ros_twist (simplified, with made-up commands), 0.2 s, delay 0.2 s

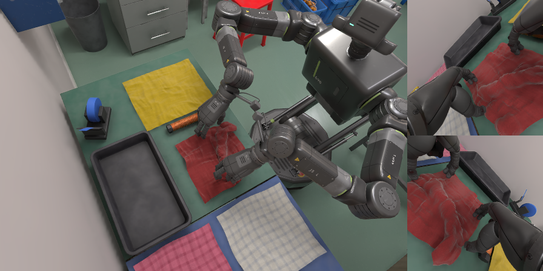R 612 -56 842, 0 0 -100, 98 21 0, 67, tips 15 6 124, 24 87 125, 6 87 125, -10 40 66, -21 39 60. L 636 117 856, 0 0 -100, -98 19 0, 66, tips 15 -6 124, 23 -87 126, 6 -88 125, -10 -40 66, -21 -39 59. Base. Camera 892 291 1644, -27 -37 -89, -87 48 7

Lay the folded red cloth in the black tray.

right_twist: {linear: {x: 0.019, y: 0.024, z: -0.021}, angular: {x: 0.00, y: 0.01, z: -0.17}}
right_gripper: {position: 0.067}
right_thumb: {thumb_x: 0.000, thumb_y: 0.000, thumb_z: 0.000}
right_index: {index_x: 0.000, index_y: 0.000, index_z: 0.000}
right_middle: {middle_x: 0.000, middle_y: 0.000, middle_z: 0.000}
right_ring: {ring_x: 0.000, ring_y: 0.000, ring_z: 0.000}
right_little: {little_x: 0.000, little_y: 0.000, little_z: 0.000}
left_twist: {linear: {x: -0.009, y: 0.028, z: -0.054}, angular: {x: 0.00, y: 0.00, z: -0.17}}
left_gripper: {position: 0.067}
left_thumb: {thumb_x: 0.000, thumb_y: 0.000, thumb_z: 0.000}
left_index: {index_x: 0.000, index_y: 0.000, index_z: 0.000}
left_middle: {middle_x: 0.000, middle_y: 0.000, middle_z: 0.000}
left_ring: {ring_x: 0.000, ring_y: 0.000, ring_z: 0.000}
left_little: {little_x: 0.000, little_y: 0.000, little_z: 0.000}
cmd_vel: {linear: {x: 0.000, y: 0.000}, angular: {z: 0.00}}
